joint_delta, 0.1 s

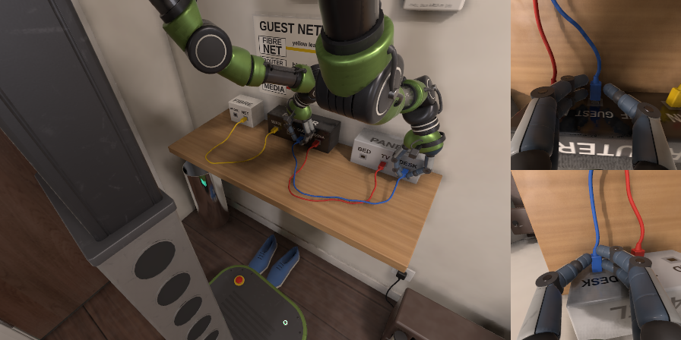R joints 2 18 54 -35 -73 -88, 546 -284 871, -6 12 -99, -9 99 12, 8, tips 0 -14 145, 12 9 146, -12 14 147. L joints -26 22 48 -33 -89 -58, 514 72 868, -1 -5 -100, -1 100 -5, 21, tips 0 20 145, 12 -19 147, -12 -19 147. Torso joints 843. Base. Camera -143 -390 1419, 51 56 -65, 68 -73 -9

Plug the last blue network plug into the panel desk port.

R500498502500499499492t500513495i500489495m500489496 L499490514502500505491t500496500i500505500m500505500 B500500500
